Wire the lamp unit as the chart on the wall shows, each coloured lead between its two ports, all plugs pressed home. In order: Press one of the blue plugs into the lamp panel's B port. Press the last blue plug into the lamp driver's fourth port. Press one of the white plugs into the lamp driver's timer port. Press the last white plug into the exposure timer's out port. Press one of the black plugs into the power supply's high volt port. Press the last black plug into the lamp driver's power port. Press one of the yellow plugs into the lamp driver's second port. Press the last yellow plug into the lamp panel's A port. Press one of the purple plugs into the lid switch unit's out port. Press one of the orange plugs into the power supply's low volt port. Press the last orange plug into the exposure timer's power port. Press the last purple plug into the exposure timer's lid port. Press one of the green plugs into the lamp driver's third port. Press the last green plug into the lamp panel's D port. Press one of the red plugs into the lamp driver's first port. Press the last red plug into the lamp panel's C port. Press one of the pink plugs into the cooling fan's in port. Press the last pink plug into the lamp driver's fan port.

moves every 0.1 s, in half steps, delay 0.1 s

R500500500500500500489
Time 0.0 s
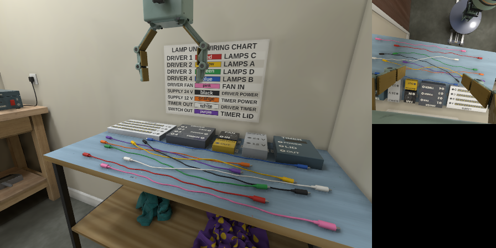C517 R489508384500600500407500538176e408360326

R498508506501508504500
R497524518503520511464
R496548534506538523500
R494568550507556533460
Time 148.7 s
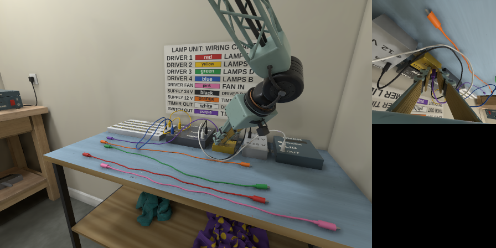C517 R537563409474572565407500462024e474425323

R513414454494496492500
R508394465490494485500
R498388479483492474500
R491396487475488464500
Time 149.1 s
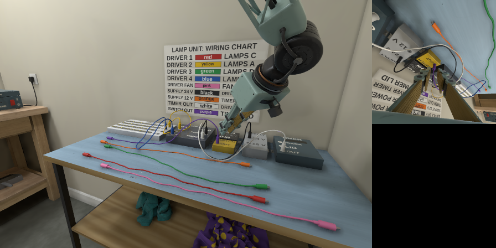C517 R540544401479576561409507460024e465407318

R486412490469486458500
R486440492462482451500
R484466491456478445500
R485488496456478450500
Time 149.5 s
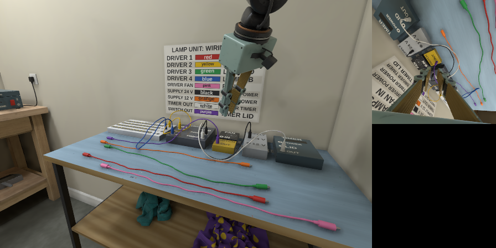C517 R538529398500590543419525447024e444385323

R488498497460484457500
R493506496464486465500
R490508497467486470500
R490510497469488472500
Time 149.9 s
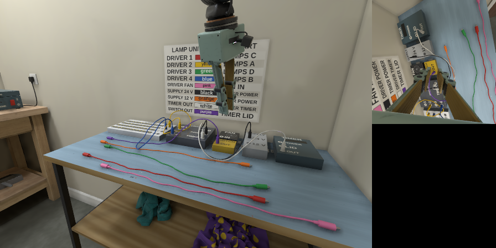C517 R535528396523595522435532431024e432378331

R492512498470490475500
R492514498471490477500
R495520496471492477500
R495526494471492477500
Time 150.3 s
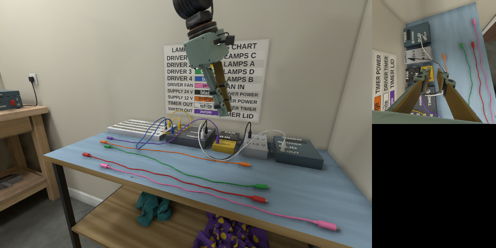C517 R534531395538592507446527420024e427378339

R495532496471490477500
R495538494471490479500
R495548494471492479500
R496566493469492478500
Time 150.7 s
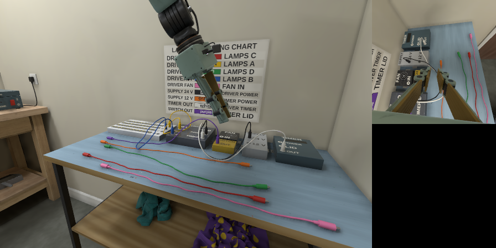C517 R533538394550586493456519412024e426383348

R499580489467492476500
R499590489469492478500
R499594489472494481500
R498586491479494486500
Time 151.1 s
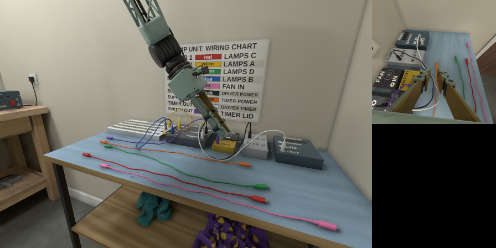C517 R533554391562576479463505407024e430397363

R500566494485496487500
R497540495
R498520499497498497500
R498506499498500499500
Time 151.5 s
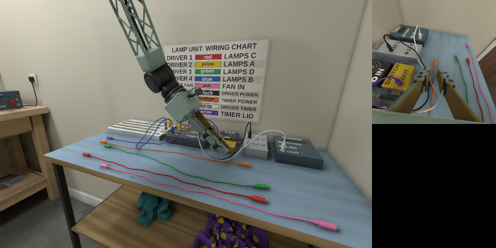C517 R533566390568569475465500406024e433406369

hold
hold
R512502493
R528504489
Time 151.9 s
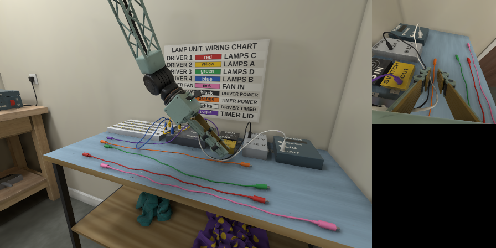C517 R533566390568569474465499406024e433407369

R547506482
R556508479502500501500
R557516477
R549522481
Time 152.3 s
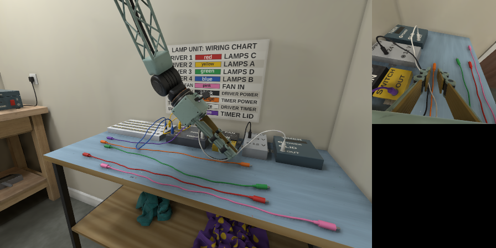C517 R543568386567569474464499407024e440410365

R533522487501500498500
R521520492
R507514498
hold
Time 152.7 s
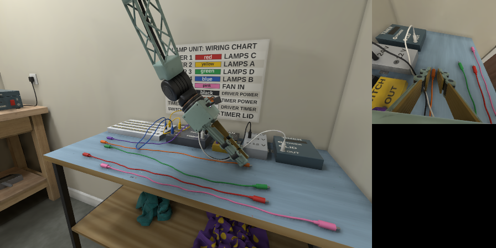C517 R549572383567569473464499407024e444415365

hold
R500500500500500500477
hold
hold
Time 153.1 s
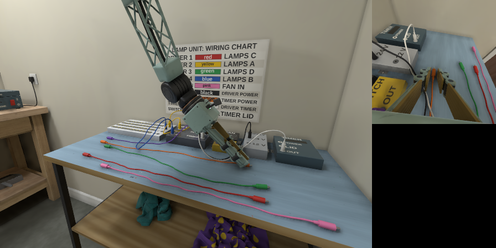C517 R549572383567569474464499407018e444414365

hold
hold
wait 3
R500498500
hold
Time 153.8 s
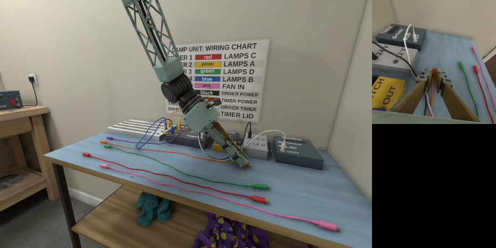C517 R549572383567569474464499407012e444414365

R500498500
hold
hold
R500480500502500501500
R501460498505500504500
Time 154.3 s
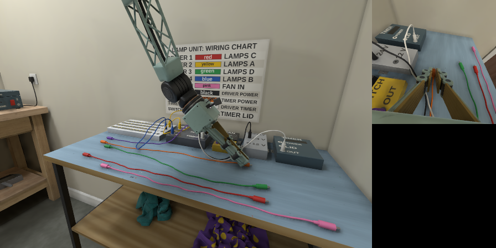C517 R549571383568569474464500407012e443413364

R498432487518504511500
R496420478529508521500
R491430468534510525500
R489454466536510527500
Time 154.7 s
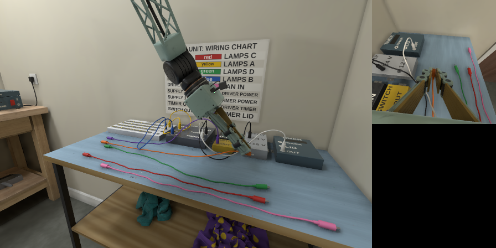C517 R548556379559579483459511409012e440397351

R490474462534510525500
R492476469529510523500
R498480479524508519500
R504486487520506516500
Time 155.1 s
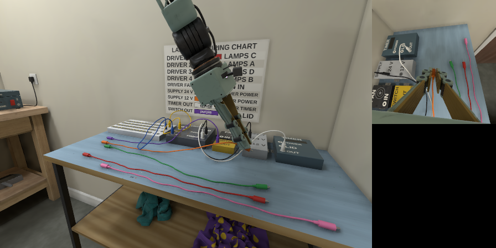C517 R546551373546588496451522416012e440388336

R510484495518506516500
R516480503519506514500
R520478510518506516500
R528472519518508516500
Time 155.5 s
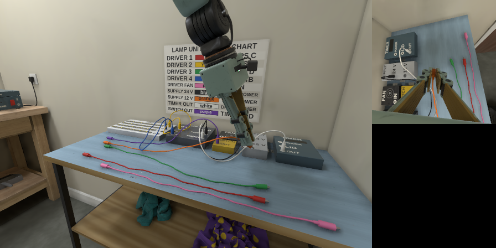C517 R549547373537593505444526421012e443387330

R534466527520508516500
R539466530522508517500
R552456542527510522500
R566442561533512528500
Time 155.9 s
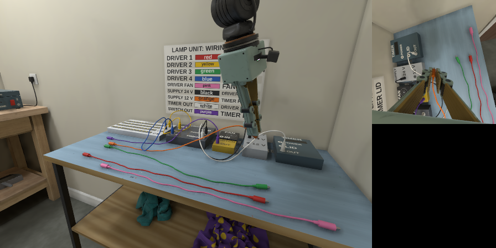C517 R557539379526595515435529430012e448390326

R570438573536514535500
R562444579539516538500
R547466576543516540500
R526504568544518542500
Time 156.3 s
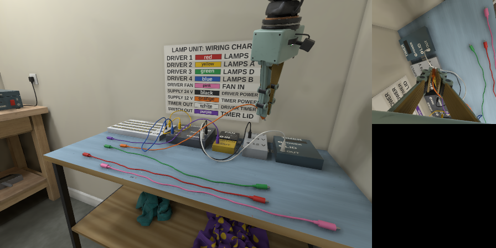C517 R569528394503594533420522444012e463408325

R510540559545518546500
R504576537541516545500
R504600514534512539500
R501608502528510531500
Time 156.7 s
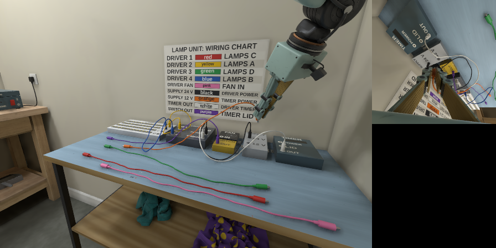C517 R570541402481582555410508457012e479435321

R496602505521508527500
R486574511514506517500
R481546515506504508500
R482520511
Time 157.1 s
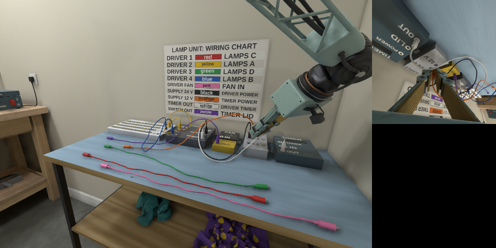C517 R568556405473572564408500461012e486451319

R494508507
R498502501
hold
hold
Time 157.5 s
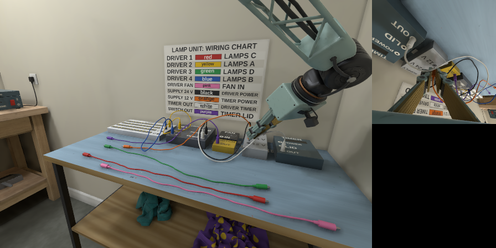C517 R567557405474573563408500462012e485450320

R500504500
R500510500502500501500
R500512500
R500512500
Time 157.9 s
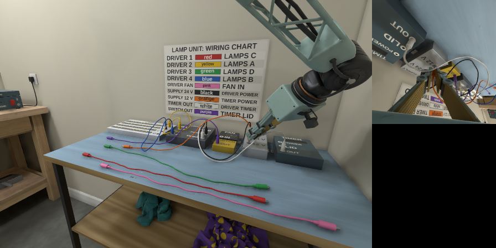C517 R567559405473572564408500462012e486451320

R500510500
R500512500
R500514500
R500516500
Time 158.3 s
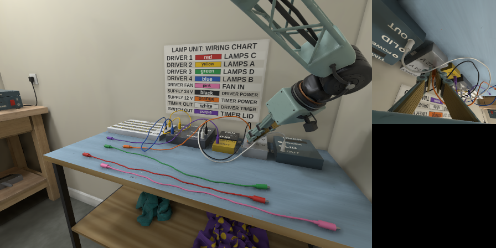C517 R567560405473572564408500462012e486452320

R500518500
R500520500
R500524500
R499524502
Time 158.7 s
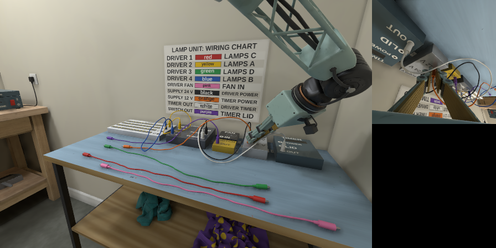C517 R567562405473571565408500462012e487454319

R500522500
R500526500
R498526499
hold
